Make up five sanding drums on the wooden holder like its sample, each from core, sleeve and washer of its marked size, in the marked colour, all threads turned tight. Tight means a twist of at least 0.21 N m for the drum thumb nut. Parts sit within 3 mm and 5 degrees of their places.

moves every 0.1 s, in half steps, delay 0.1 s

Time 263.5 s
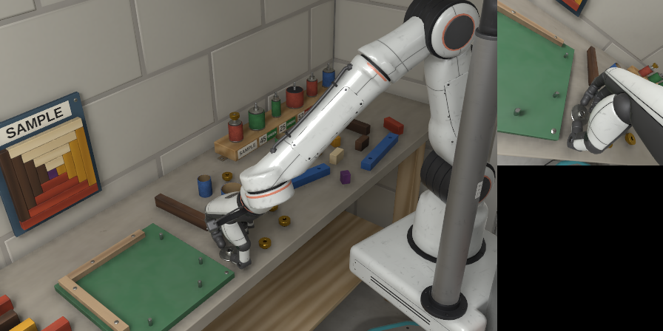C533 R476711486500600500447500585021t524537655i524597657m509562605r486557593l470555584e577586488

Rt500508497i501492497l501501496
R503502501m500500495r500500496
Rt501509497i501491497m500500495r500500496l501501496
Rr500500496
Rm500500496r500501496l500501497
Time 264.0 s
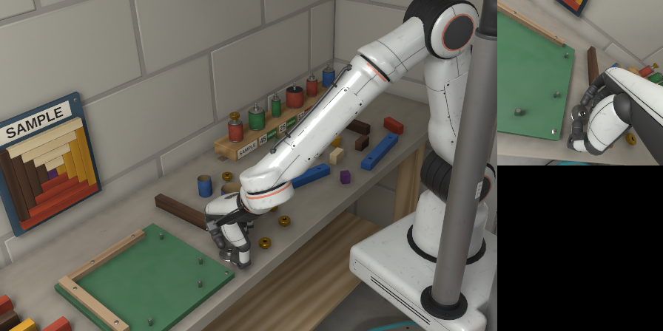C533 R476711486500600500447500584021t524537655i524596656m509562599r486557588l470557580e577586488

Rm500500496r500501496l500500497
hold
Rm500500496r499501496l500501497
Rm500501496l500501497
hold
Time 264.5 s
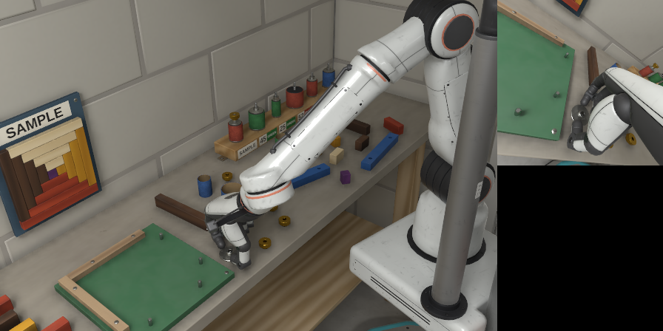C533 R476711486500600500446500584021t524537655i524596656m509562593r486558583l470558575e577586488

Rm500501498r500502498l500501498
R503496501
R503490501
R501480502
R502472504
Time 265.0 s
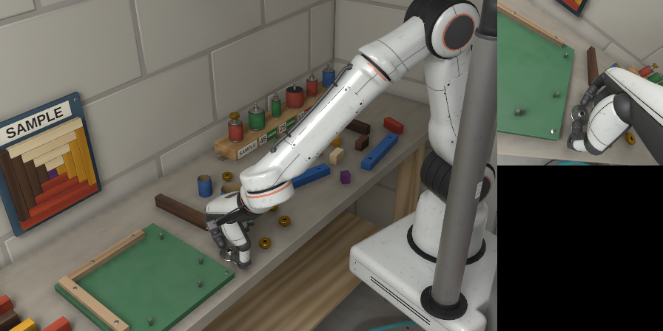C533 R476710486500600500447500585022t524537655i524596657m509564589r486560579l469559572e577586489

R505468511
R510464524500502500500
R513464542500506500500
R518464559500508500500
R527466580500510500500
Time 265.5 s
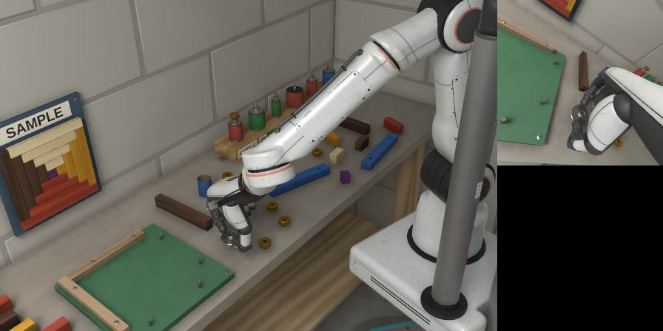C533 R477702491500600500448500586022t524537655i524596657m509564589r486560579l469559572e584584492

R534470596500512500500
R536476606500512500500
R535478609502514499500
R537480610502518499500
R535482609504518498500
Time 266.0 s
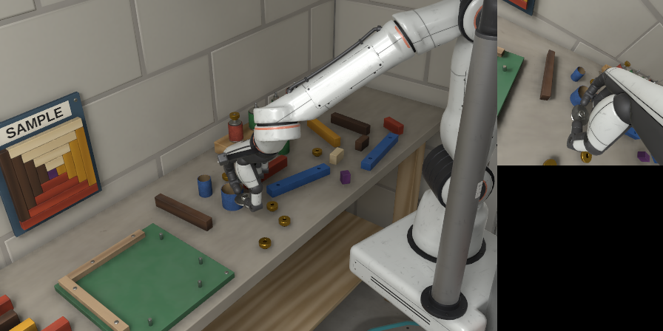C533 R486694518500600499458501591022t524537655i524596657m509564589r486560579l469559572e597583496

R536482611504518498500
R537482608504520498500
R537482608504520500500
R537482608504520500500
R536482606504520498500
